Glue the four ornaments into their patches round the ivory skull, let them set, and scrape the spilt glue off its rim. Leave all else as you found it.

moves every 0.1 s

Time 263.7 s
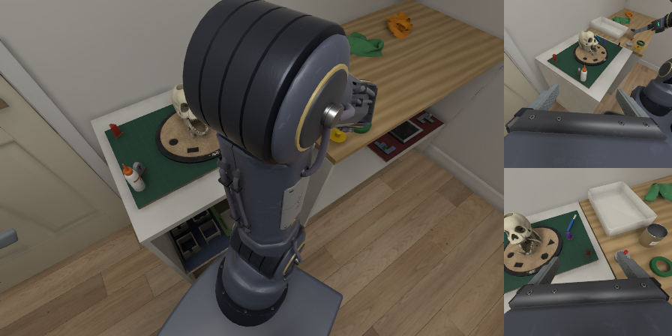C556 R532612377476563573595501531110e504529286 L400591286537554576591496459110e429534188 E442556

R501499499 L501499499
R500497499 L501497499
R500491500e500492500 L500492499e500492500
R500484500e501483501 L500484499e499483501
R501478499e500478500 L501477500e500478500
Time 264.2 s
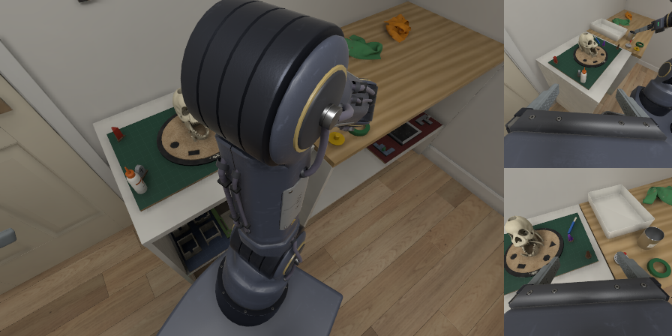C556 R532612377476563573595501531110e504529286 L400591286537554576591496459110e430534188 E442556

R501474499e498479498 L501473500e501479499
R501475499e498479498 L500475499e501479499
R500479499e500480500 L500479499e500480500
R501479500e500480500 L501479500e500480500
R501479500e500480500 L501479499e500480500
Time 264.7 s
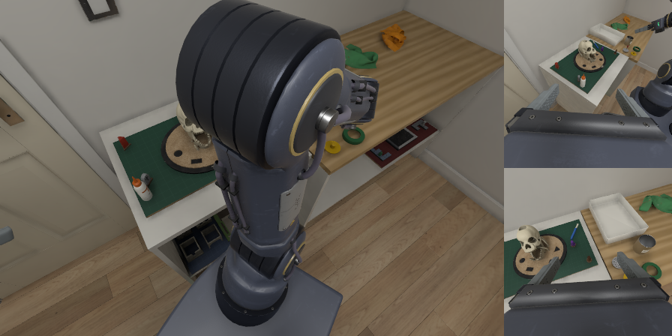C556 R532610377476564573595501531110e503529285 L400589286537554576591496459110e430534187 E442556

R501481499e501480500 L501481499e500480500
R500481499e501480501 L501481499e500480500
R500485499e503480503 L500485499e499480501
R501491499e503485504 L500491499e498486501
R501498500
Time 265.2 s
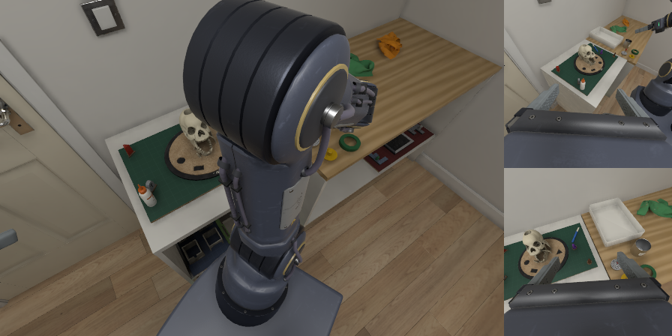C556 R532613377476564573595501531110e504529286 L400592286536554576591496459110e429534188 E442556

hold
R500499499
hold
hold
B499496495
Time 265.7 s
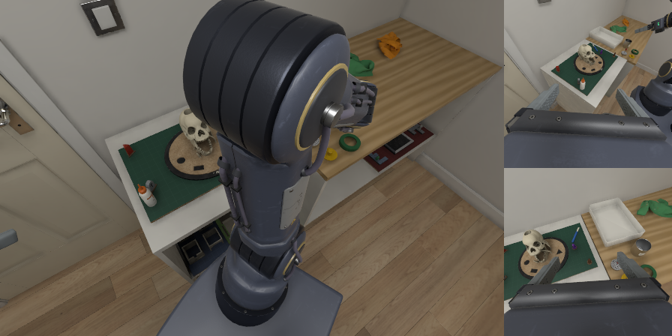C556 R532612377476564573595501531110e504529287 L400591286537554576591496459110e429534188 E442556

B495486482
B490474467
B486464454
L504499502 B482456442
B479451435
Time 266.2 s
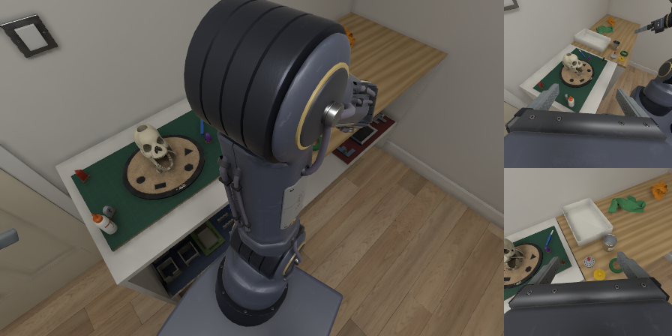C556 R532612377476564573595501531110e501529285 L400592286537554576591496459110e429534184 E442556

B478447430
B479448433
B480451435
B482458444
B486466455
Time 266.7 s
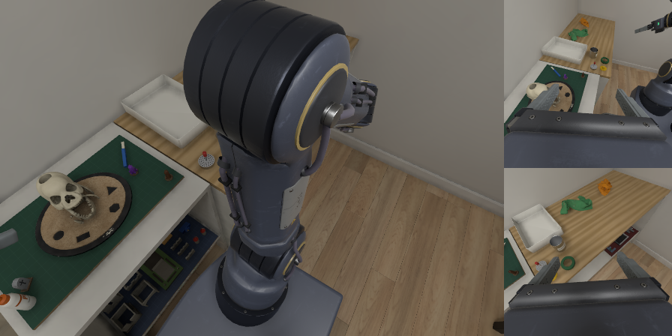C556 R531613376476564573595501531110e501529285 L400591286537554576591496459110e428534185 E442556

B491476468
B496487483
hold
hold
hold
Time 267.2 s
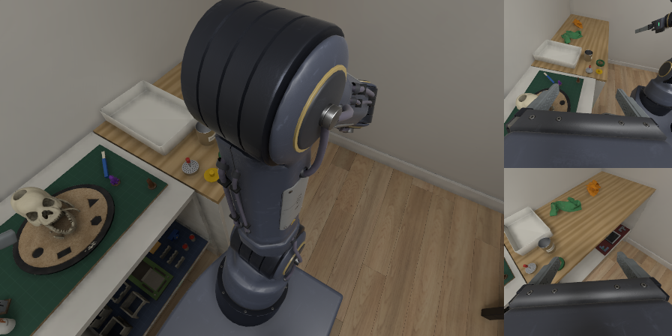C556 R532612377476563573595501531110e504529286 L400592286537554576591496459110e430534188 E442556

hold
hold
hold
hold
E503500
E518498
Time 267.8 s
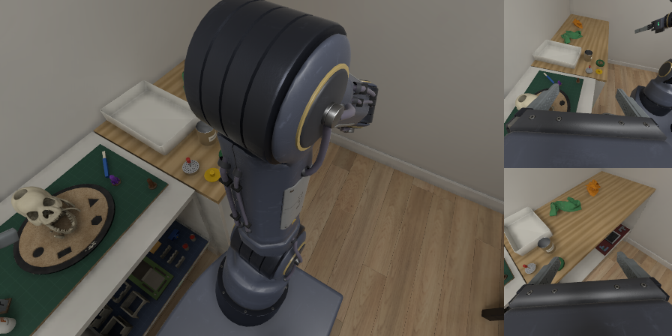C556 R533612376476564574595501530110e505529286 L400591287537554575591496458110e429534188 E442556

E546494
E579490
E610486
E631484
E642482
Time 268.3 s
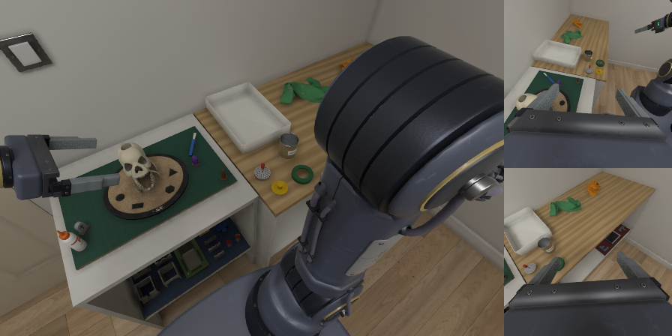C553 R599614342515564576598501480110e531530277 L439593328569554548559496420110e417535228 E471552

E640482
E626484
E601487
E566492
hold
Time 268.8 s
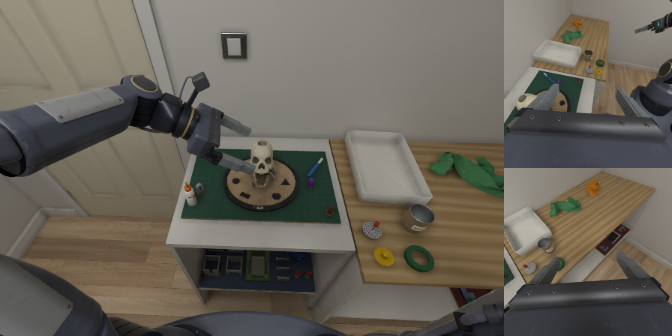C548 R644615270554564555571501430110e551531253 L503594345584554503506496400110e429537274 E504548

hold
hold
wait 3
L499500499500500500460
L496503501500498502460
L492508504501496505460
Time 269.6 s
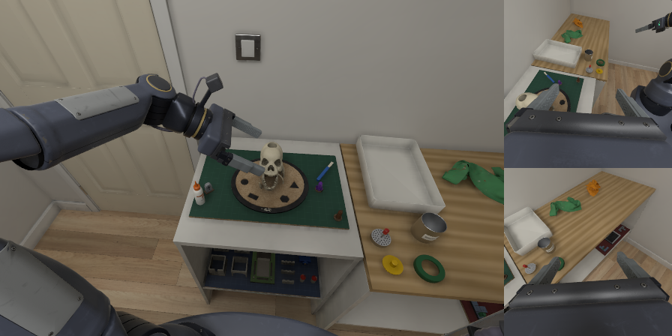C548 R645615266555564554569501428110e552532251 L505595345583555501504496400108e430537276 E506548

L485516509502493508460
L478523513502490511463
L472529517503486515500
L468532520504483516500
L466533521505480516500
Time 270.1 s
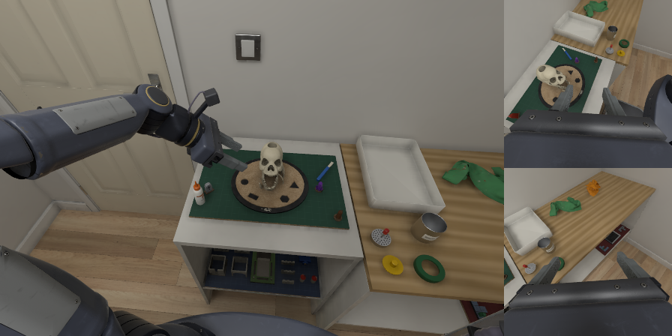C548 R645615266555564554569501428110e552532251 L493608354567572520525504403056e430536273 E506548

L465533521505479514500
L466532521507479512500
L466532521508479510500
L467532519509478506500
L468534517510478503500
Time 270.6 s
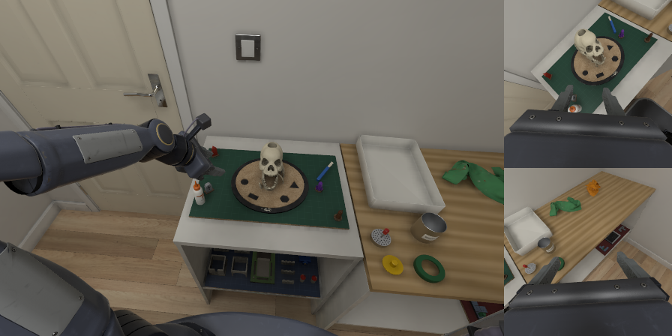C548 R645615266556564554569501428110e552532251 L474626365537578551559523422056e432536274 E506548

L473532514510480499500
L477529510510482497500
L477530507510483495500e479516528
L481529504511485492500e475521531
L484527503512487490500e477525535
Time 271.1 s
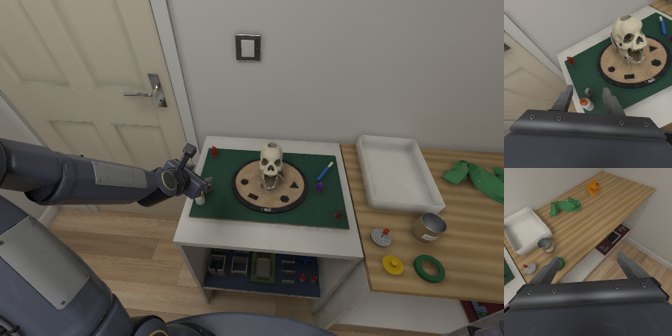C548 R645615266555564554569501428110e552532251 L462644370521564574582529452056e424543288 E506548

L486528500513487488500e477533542
L487531498514487486500
L488533496515487484500
L490532494515488484500
L491529492514490485500
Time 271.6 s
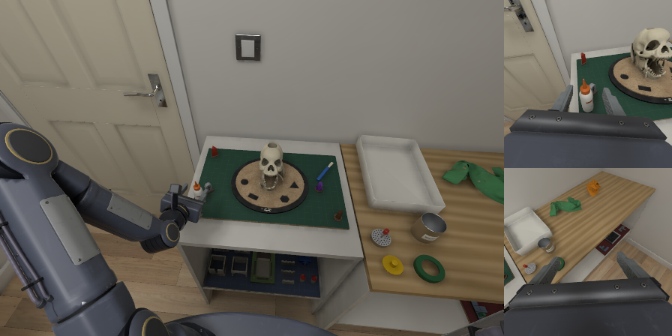C548 R645615266555564554569501428110e552532251 L455662369515537592597513479056e410571313 E506548

L493523492512492487500
L495517493508494491500
L497510496505497494500
L499504498
hold
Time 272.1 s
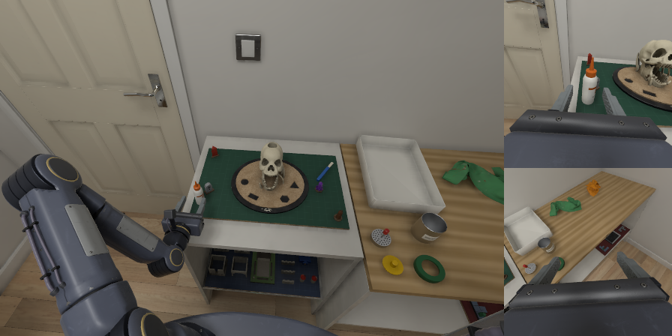C548 R645615266556564554569501428110e552532251 L453670366511523597599500489056e404592320 E506548

hold
L500499499500499500500
hold
hold
hold
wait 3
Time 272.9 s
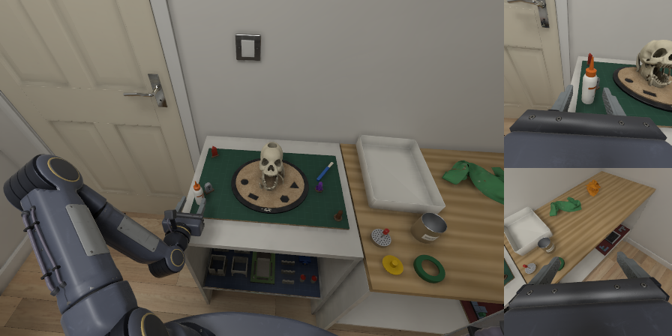C548 R645615266556564554569501428110e552532251 L453670366510523597599500489056e404593321 E506548

L500498499
hold
L500499499
hold
L500500499
L501502503
L502504508500500500497
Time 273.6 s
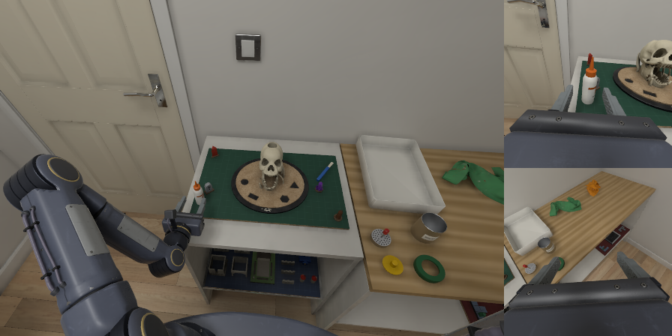C548 R645615266556564554569501428110e552532251 L453670367510523597599500489056e404593321 E506548

L503506514
L504508519e508504507
L504507520e509503507
L503505518500500500497
L502502513
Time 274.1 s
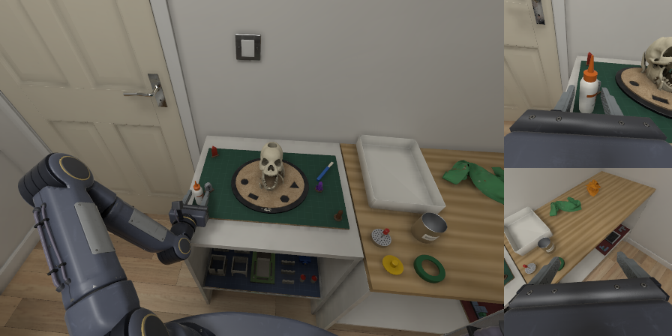C548 R645615266556564554569501428110e552532251 L455674377510523597599500489050e407595324 E506548

L501501507500500500497
L501500503
L500499500500500500497
hold
L500499499500500500497
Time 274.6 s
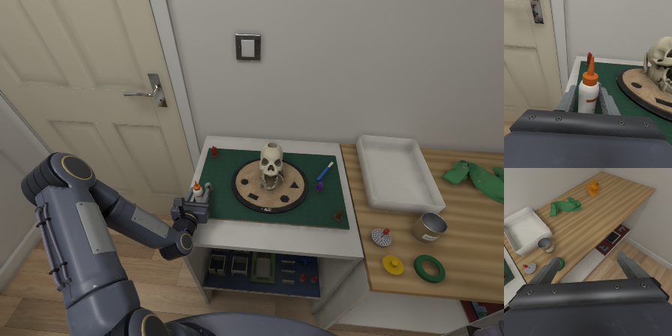C548 R645615266556564554569501428110e552532251 L456674379510523597599500489044e407595324 E506548

hold
L500499499501500500497
hold
L500500499500500500497
hold
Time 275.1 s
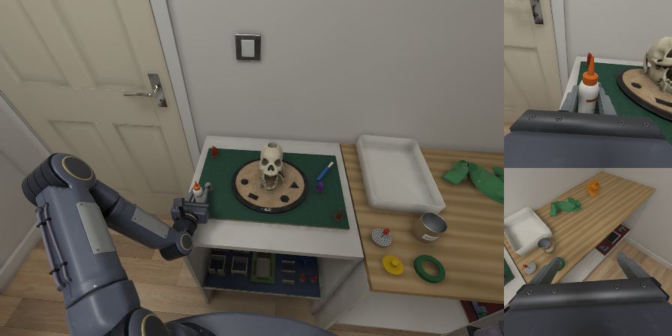C548 R645615266556564554569501428110e552532251 L456674379510522597599500489035e407595324 E506548

L500499499500500500497
hold
L500499499500500500497
hold
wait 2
L500496499
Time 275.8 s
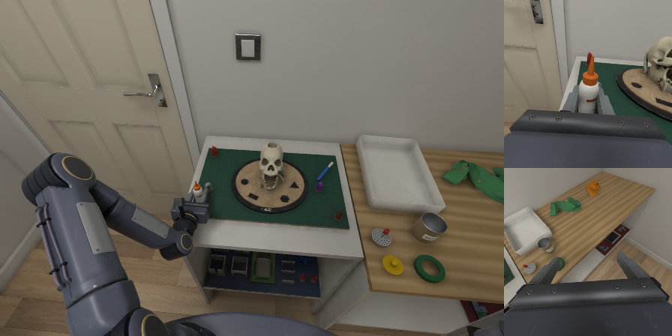C548 R645615266556564554569501428110e552532251 L456674379510523597599500489031e407595324 E506548

L500491498500501501500
L504486497500501504500
L509484496501501508500
L517486494501501515500
L525489491501502522500
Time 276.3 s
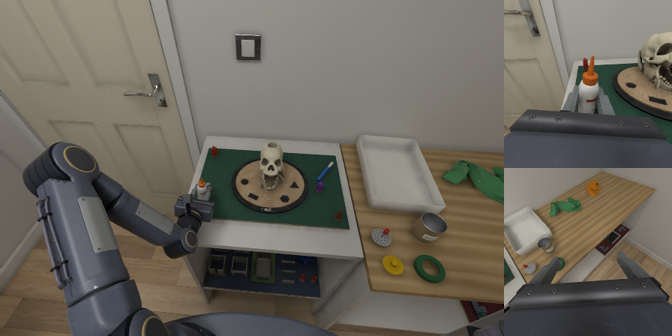C548 R645615266556564554569501428110e552532251 L460668378509523597598513488031e412589325 E506548

L532494488501503528500e545492520
L536499487501503532500e554497522
L539499488501503534500e559499519
L538499488500503534500e560498513
L538497488499502534500
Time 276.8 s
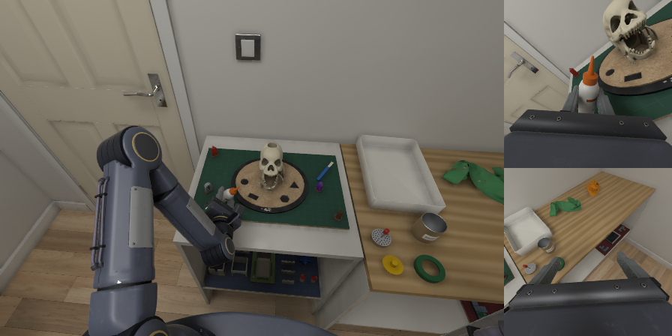C548 R645615266556564554569501428110e552532251 L479667372500525597573567482031e441587335 E506548

L537497490498501534500
L537496491497501533500
L538495492496501533500
L537495494495501534500
L537494496494501534500
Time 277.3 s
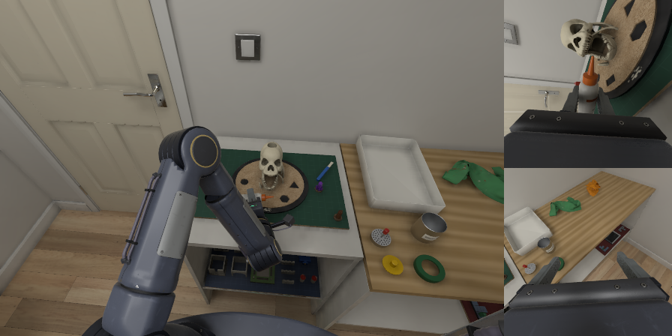C548 R645615266556564554569501428110e552532251 L502664368484527595512596475031e471583333 E506548

L537493498493501533500
L536493500491501533500
L533494504489502532500
L533493508488504531500
L530493512488506530500
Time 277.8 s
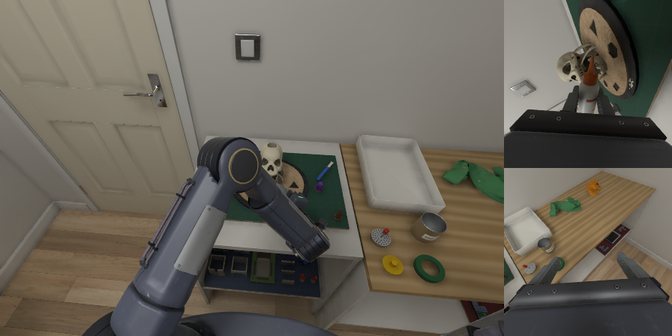C548 R645615266555564554569501428110e552532251 L522661370470531590454579458031e490581324 E506548

L528495515488509530500
L527497519487511529500
L526498523488514528500
L523500526489517528500
L520501528490519527500
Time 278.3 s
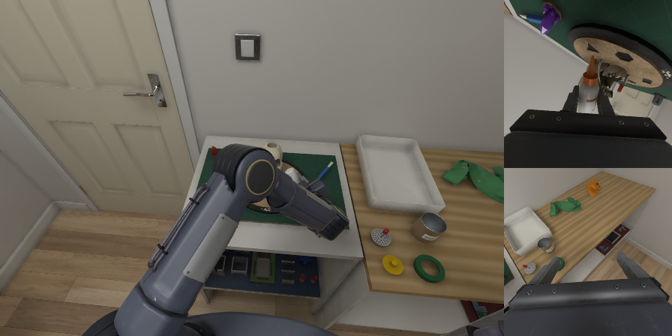C548 R645615266555564554569501428110e551532251 L536661383475535590413532463031e497583321 E506548

L518503530492521527500
L516505529494522526500
L515506530496524525500
L513507529497525523500
L510507525498522521500
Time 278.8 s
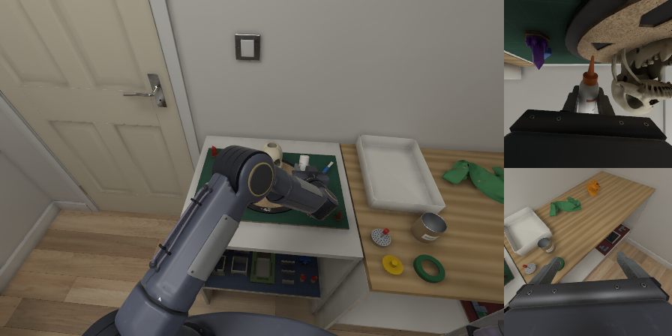C548 R645615266555564554569501428110e551532251 L545664400497537593401485503031e497586323 E506548

L507506521500519518500
L505505514501514512500
L502503507500508507500
L500501503500504503500
hold
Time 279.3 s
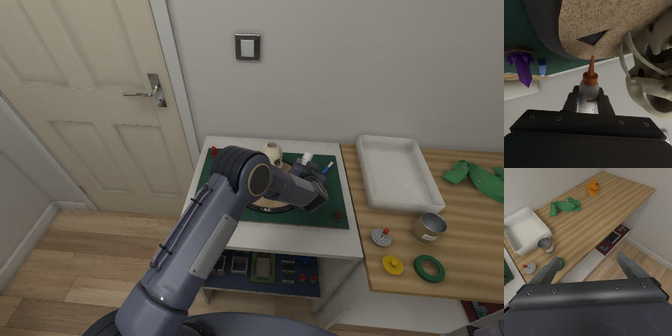C548 R645615266555564554569501428110e552532251 L547666406508537592407468521031e496588324 E506548

L499499499500500500500
hold
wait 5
L498499499
hold
hold
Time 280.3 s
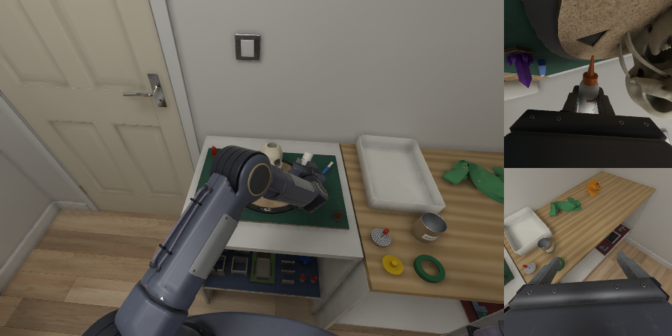C548 R645615266555564554569501428110e551532251 L547666405508538592407468521031e496588324 E506548

hold
L499500500
L498502500
L497506500
L496508500
L497507500
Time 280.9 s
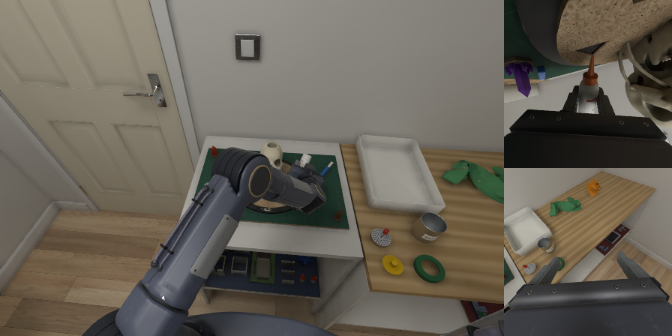C548 R645615266555564554569501428110e552532251 L546669406508538592407468521031e496590325 E506548

L498505500
L499504499
L499502499
L500500497
L500500494
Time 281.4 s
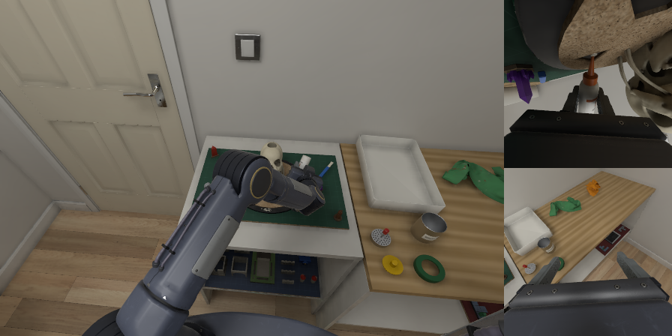C548 R645615266555564554569501428110e552532251 L546671405508537592408468521031e496591325 E506548

L501500493
L501499493e500501501
L501498495
L499496498
L497492495499502500500
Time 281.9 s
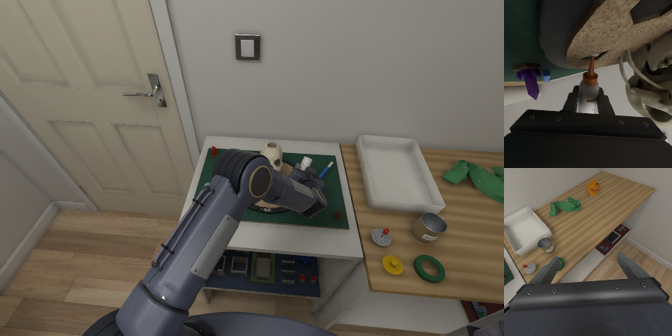C548 R645615266555564554569501428110e552532251 L547670403508538592408468521031e496590325 E506548

L496489490498505501500
L493488482498510501500
L490491474498514501500
L489496471500516500500
L490500471502516499500
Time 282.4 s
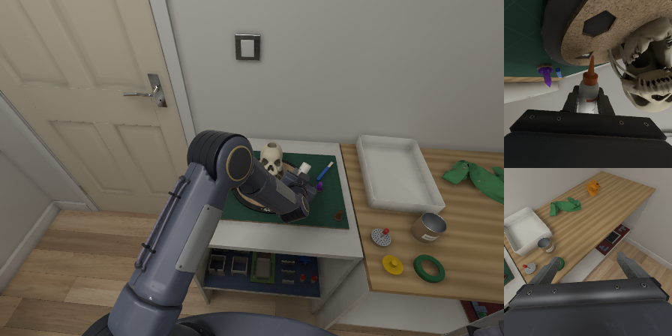C548 R645615266555564554569501428110e552532251 L543667391529540587416467543031e487578324 E506548

L493505477502512498500
L496508484502508498500
L497509491e493509508
L498507497500501499500e496509506
L499505499
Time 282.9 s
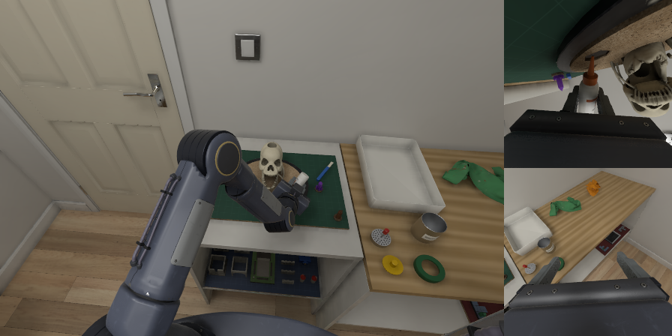C548 R645615266555564554569501428110e552532251 L541671385538537584420468550031e482580328 E506548

L499502500
L497500502
L496500504
L495500505
L495499504
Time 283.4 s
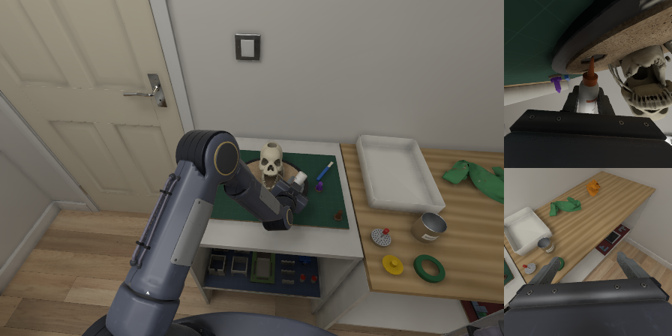C548 R645615266555564554569501428110e552532251 L540671387538538584420469550031e481581328 E506548

L497496502
L498494500
L496490495500499498500
L492486489500496495500
L483484484499492490500
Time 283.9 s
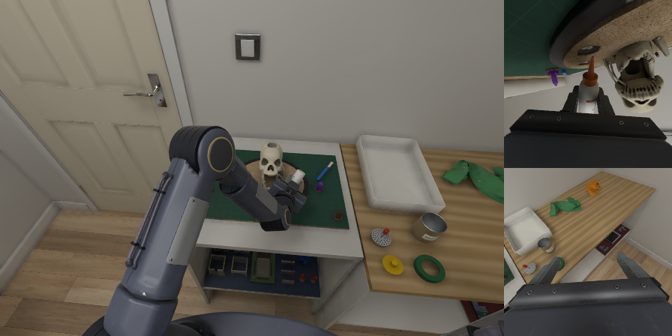C548 R645615266555564554569501428110e552532251 L537667384537536586416473547031e479578328 E506548

L476483481499489487500
L469484484499487485500
L466485489499486485500
L462487496499485485500
L460490501500485486500
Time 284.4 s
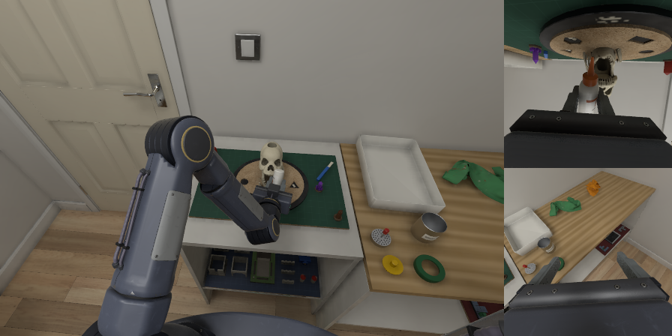C548 R645615266555564554569501428110e552532251 L522660378524530592404497527031e470573328 E506548

L459494507500484486500
L460498512499484487500
L462503516497485488500e476507507
L464507519496485488500
L470512520496485489500
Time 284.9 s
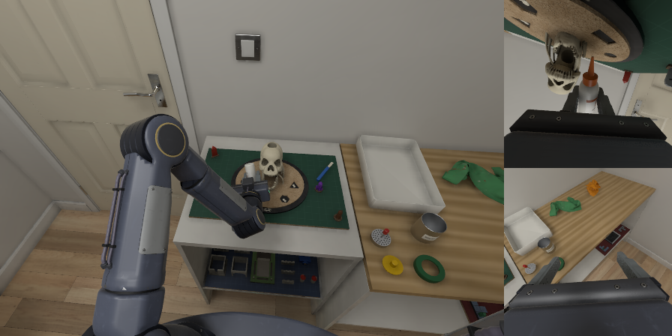C548 R645615266555564554569501428110e552532251 L501660386504530595402521497031e457576331 E506548

L475516519495486490500
L484513513495489493500
L491508507496494496500
L496504502498497498500
L499501500500499499500
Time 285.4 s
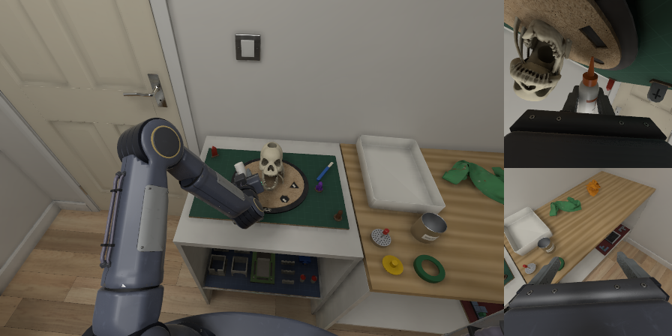C548 R645615266555564554569501428110e552532251 L493666392491537592408532478031e454580333 E506548

hold
hold
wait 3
L499501500
L499503500
L499506500
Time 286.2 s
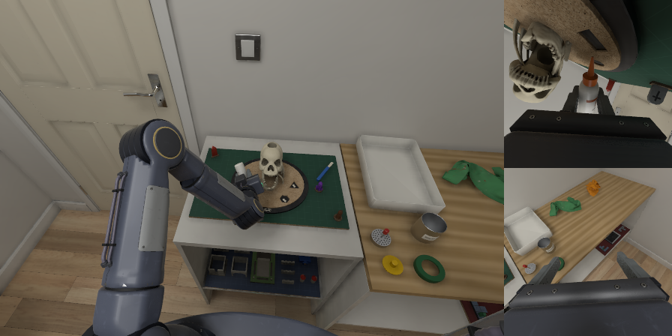C548 R645615266555564554569501428110e552532251 L493668393491537592408532478031e454581333 E506548

L500508500
L500508499
L499506499
L499504500
L500502499
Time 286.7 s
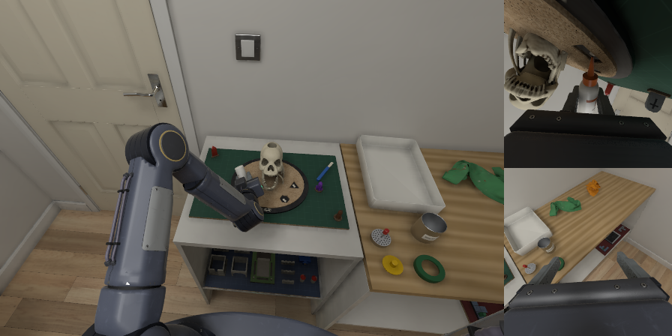C548 R645615266555564554569501428110e552532251 L493671393491537592408532478031e455584335 E506548

L502501498
L504500497
L505499496
L504499496
L502497498
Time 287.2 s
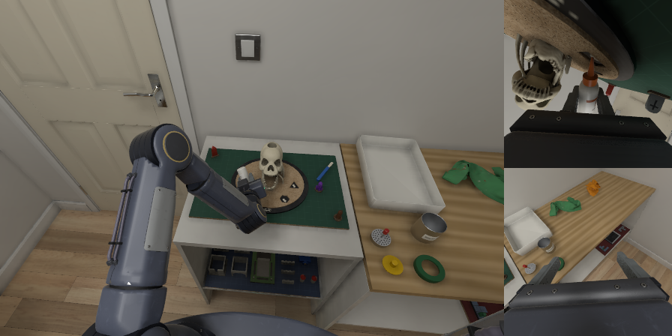C548 R645615266555564554569501428110e552532251 L495672392491537592408532478031e457585335 E506548

L501495500
L499492504499501499500
L496490509499502499500
L492491517499505499500
L488493524499507498500
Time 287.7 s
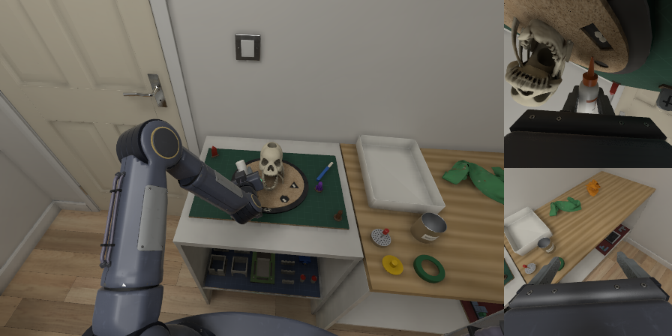C548 R645615266555564554569501428110e552532251 L493668398497539592407533483031e453581334 E506548

L486496527500508499500
L486499527501509501500
L490503520502507502500
L494506513502504501500
L497508506
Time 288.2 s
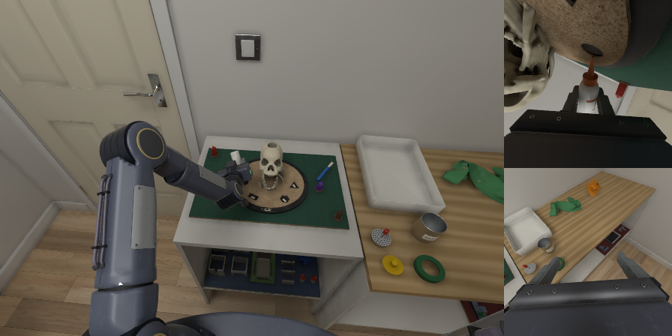C548 R645615266555564554569501428110e552532251 L488669409507537593405532494031e445582334 E506548

L498507501500501500500
L499504499
L500502499
L503500500
L505499501
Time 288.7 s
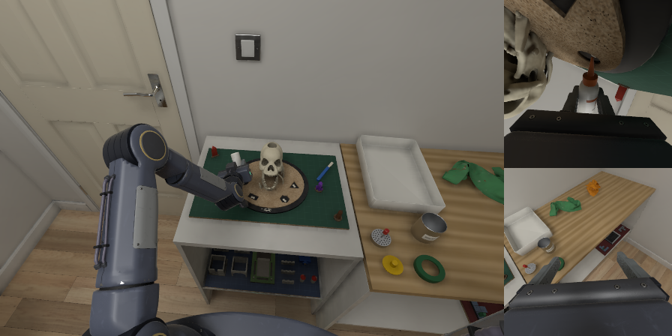C548 R645615266555564554569501428110e552532251 L488671409508537592405532495031e445585335 E506548

L505499501
L505499501e501503501
L503497500
L500494499
L499489499
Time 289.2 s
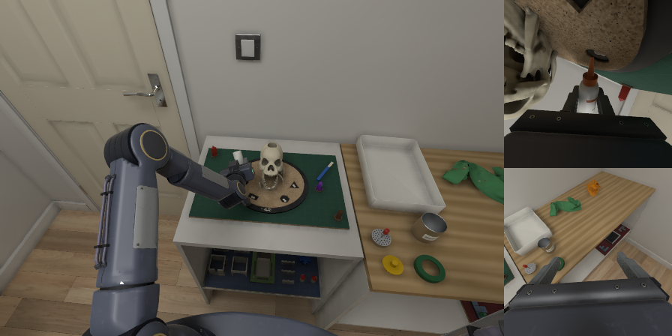C548 R645615266555564554569501428110e552532251 L490670410508537592405532495031e446584334 E506548

L500486499
L500487499
L500491499
hold
hold
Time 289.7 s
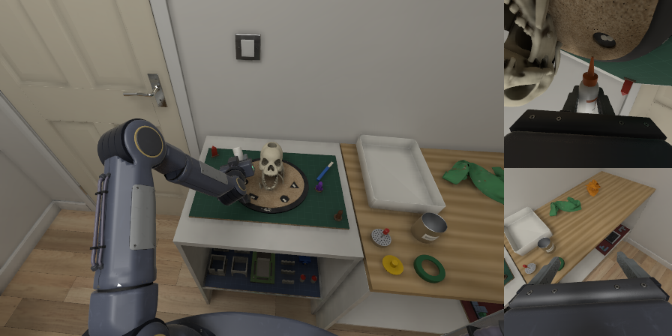C548 R645615266555564554569501428110e552532251 L490665410508537592405532495031e445580333 E506548

hold
R496500504500498501460 L497499496501499497500
R491501510501494503460 L494498492501499492500
R482503520501489505460 L489496485502498486500
R475505528501485506500 L483495479503497479500
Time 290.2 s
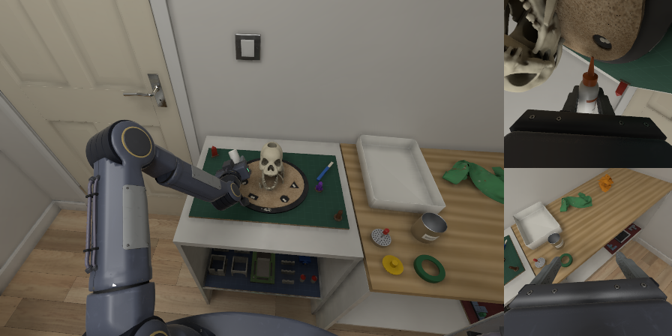C548 R640616273545566560577505437099e552532251 L487665405511534593412547493031e440581332 E506548

R468507535501482508460 L478495473504497473500
R464508539501479509460 L475495468504497469500
R461508539501478508469 L473494466503497466500
R460508538501479507500 L471495466501497466500e445521482
R458509537500479507500e508499495 L469496466500497467500
